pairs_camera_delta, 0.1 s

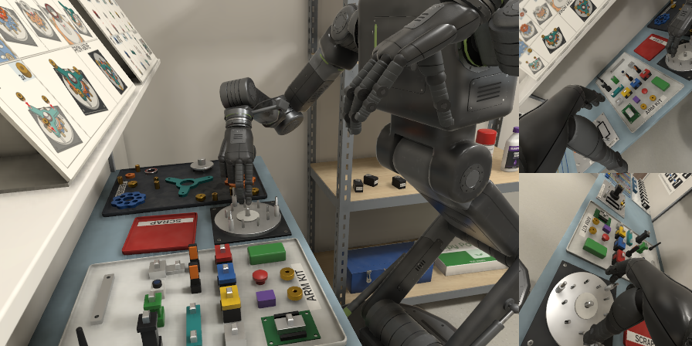R -29 35 894, 4 92 38, -3 38 -92, 96, tips 15 -10 124, 22 105 124, 6 96 126, -10 41 66, -22 39 59. L 177 -68 500, 5 92 38, 100 -3 -4, 96, tips 15 12 123, 21 -106 124, 4 -106 125, -13 -107 122, -28 -104 102. Base. Camera 1185, -4 -93 -38

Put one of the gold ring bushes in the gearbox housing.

R: rotation rx=+0.0 ry=+0.0 rz=-0.1 grip=+1 thumb thumb_x=+0 thumb_y=-2 thumb_z=+0 index index_x=+2 index_y=+1 index_z=+0 middle middle_x=+0 middle_y=+10 middle_z=+0 ring ring_x=+0 ring_y=+0 ring_z=+0 little little_x=+0 little_y=+0 little_z=+0 | L: position x=+0 y=+0 z=+0 rotation rx=+0.0 ry=+0.0 rz=+0.0
